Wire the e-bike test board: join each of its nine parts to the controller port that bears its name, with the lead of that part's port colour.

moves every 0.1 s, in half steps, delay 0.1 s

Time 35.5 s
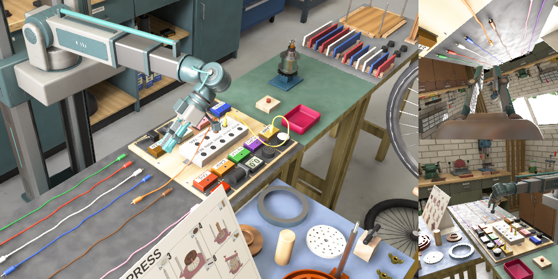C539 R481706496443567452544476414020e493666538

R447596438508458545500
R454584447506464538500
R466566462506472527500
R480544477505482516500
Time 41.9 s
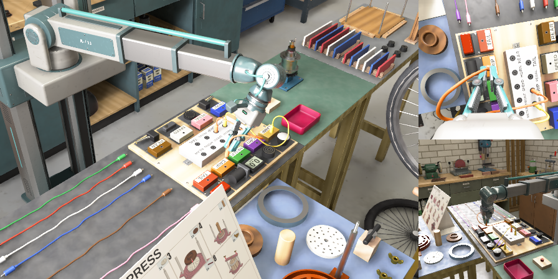C539 R528711507459587474438494578005e529662533

R497526501
R500512500499504497500
hold
hold
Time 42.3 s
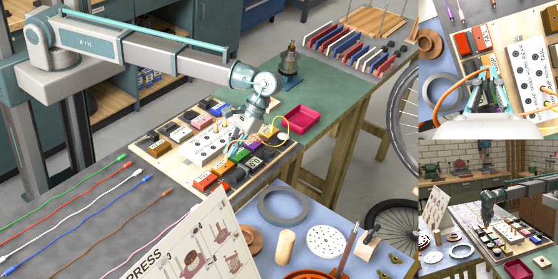C539 R528716507460588476445498583005e528667533

hold
R500504500
R501508498498500499500
R499514497
R498516499
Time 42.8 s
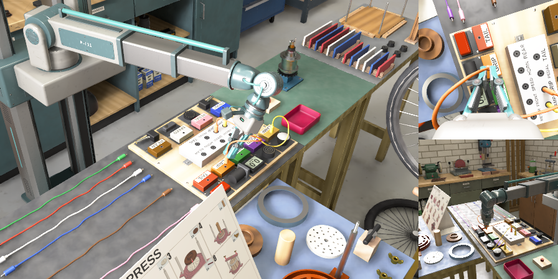C539 R528717507460588475445499583005e528667533

R500520500
R500522500
R502524501
R502526501
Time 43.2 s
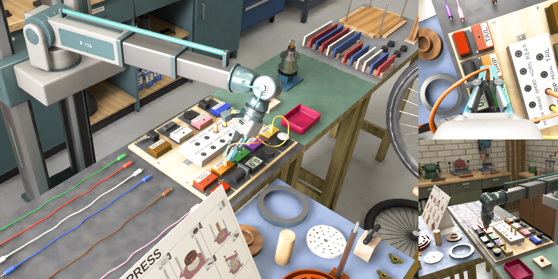C539 R527719507460588474445499583005e528670533

hold
hold
hold
hold
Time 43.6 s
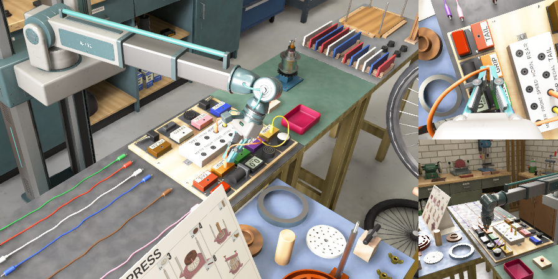C539 R527721507459588474445499583005e529671533

R500508500
R502500501
R502498501
R502496501
hold
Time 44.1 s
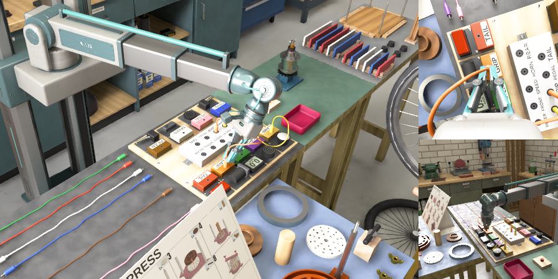C539 R527721507460588475445499583005e528671533

hold
R500500500
hold
hold
hold
R500500500500500500514
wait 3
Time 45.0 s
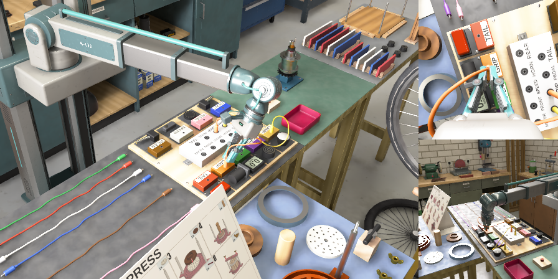C539 R527721507460588475445499583006e528671533

hold
hold
R502496501
R507486504
R512472508
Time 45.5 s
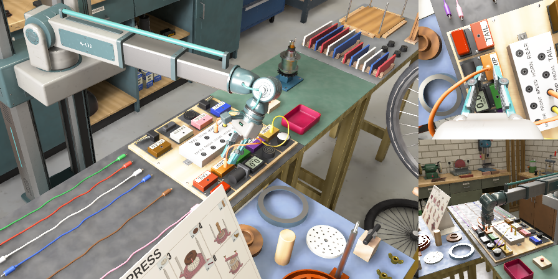C539 R527720507460588475445499583020e528671533

R521452513503500499500
R530432518506500496500
R539410523510498489500
R540394526514498482500
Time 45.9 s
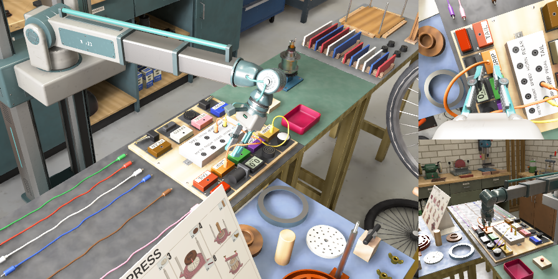C539 R531713509461589476445498583020e531664534

R538384525521496473500
R527386520527494469500
R500398506531494464500
R465418493533494463500
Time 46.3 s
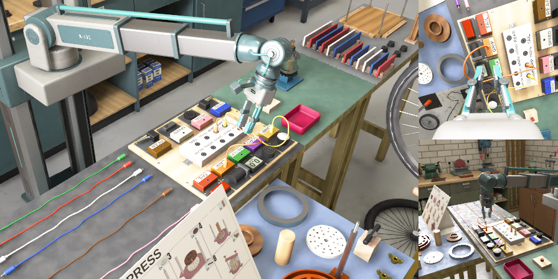C539 R538693513475596486442497582020e530643533

R423440472533494463500
R393458461533494463500
R373470450533494463500
R366480447533494463500
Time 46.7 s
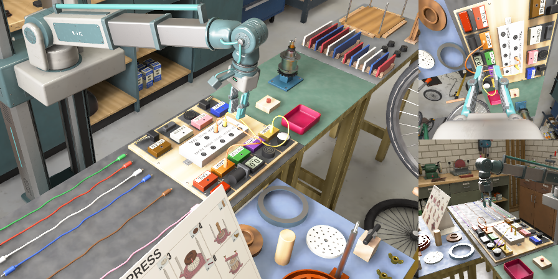C539 R527681510498600505438494578020e508631521

R366494447531494462500
R372516454531494462500
R382544461531494462500
R391572466533494464500
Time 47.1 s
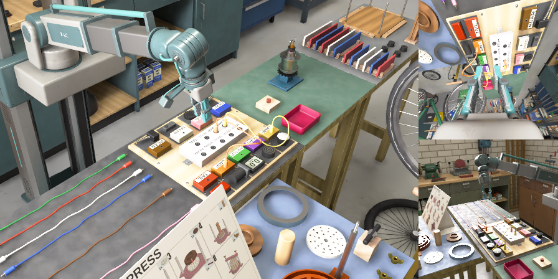C539 R503679501520595525434494575020e476632504

R400594471533494464500
R403608474533494464500
R404616477531494462500
R406616478531494462500
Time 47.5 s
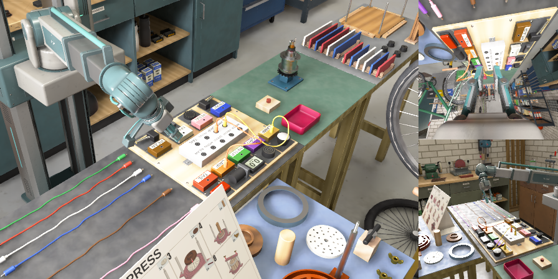C539 R485694495539580545430495571020e450652491

R408616480531494464500
R414610480528494467500
R425598484524494472500
R443580488520496479500
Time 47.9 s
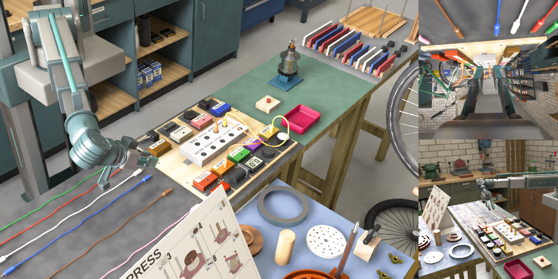C539 R468715492554559560427498568020e429680481

R465554493513496487500
R480532496506498494500
hold
hold
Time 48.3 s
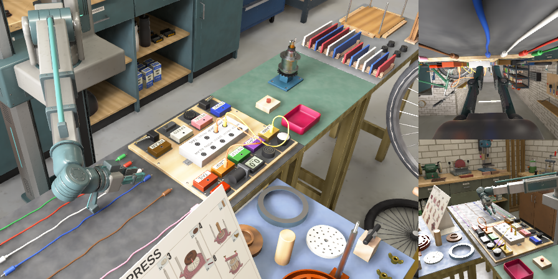C539 R460726490558547566425500566020e420696476

R500502500500500500500
hold
hold
R505508504
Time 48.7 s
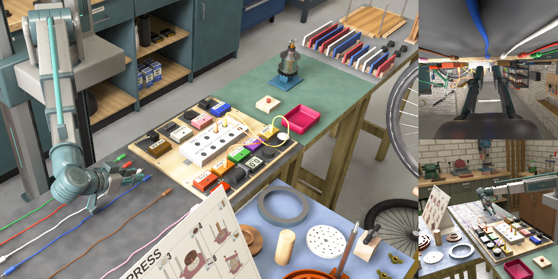C539 R460727490558547566425500566020e420696476

R511518510
R516528516
R516532516
R513528511
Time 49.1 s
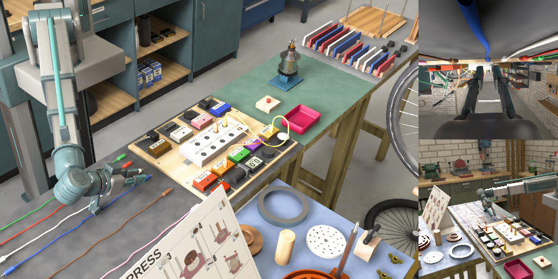C539 R462730491558546566425500566020e421699477

R506520506
R503512503
hold
hold
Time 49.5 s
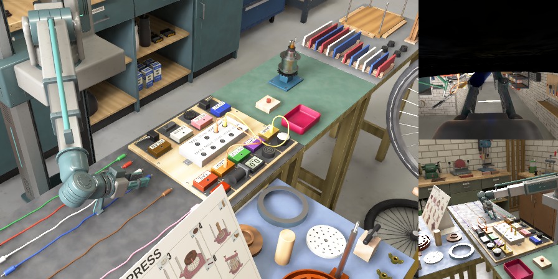C539 R463734493558547566425500566020e422702478

R500500500497500501490
R500500500497500501490
R500500500500500500490
R500500500500500500486
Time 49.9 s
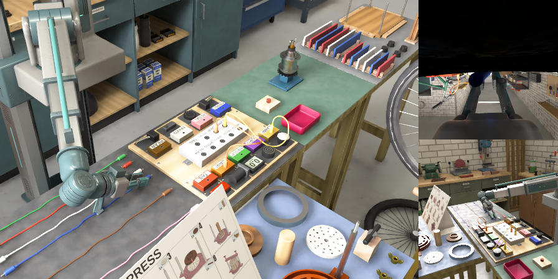C539 R463734493558548566425500566010e422702479

hold
R500500500500500500500
hold
hold
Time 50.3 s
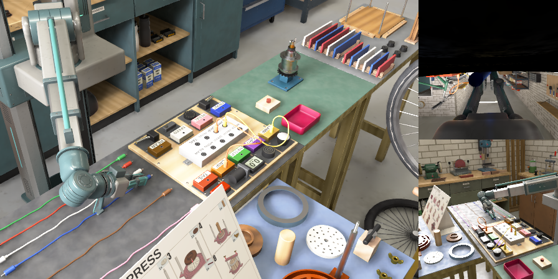C539 R463734493558547566425500566006e422702479

hold
hold
R502492501498500499500
R508480503496498501500
R520454511489494503500
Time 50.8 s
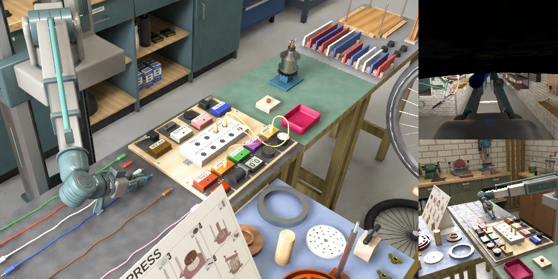C539 R463733493558547566425500566005e422702479

R533430521480488504500
R552404534468484506500
R570386544460478508500
R580374552453476510500
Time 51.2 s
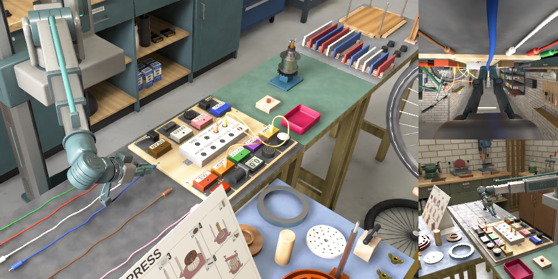C539 R469723496553556564421506561005e429688483

R582372559451474509500
R578382570449474508500
R574394581449474508500
R566418600449474508500
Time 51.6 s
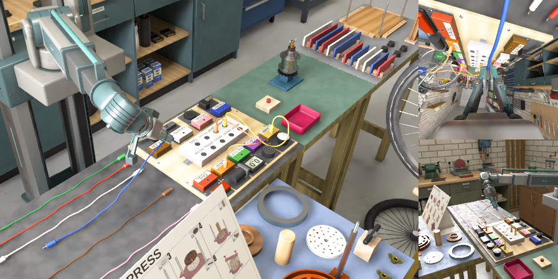C539 R483700506540577551412516544005e447659498

R562438617451474509500
R569456624450474511500
R581468619450474511500
R602474599448474510500
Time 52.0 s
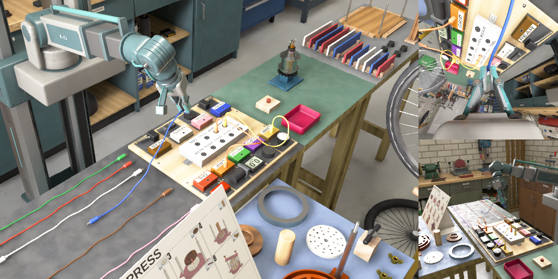C539 R495688525528592529405521523005e462642526

R619480575449474508500
R627490544449472508500
R621506523451472509500
R597538511449474508500
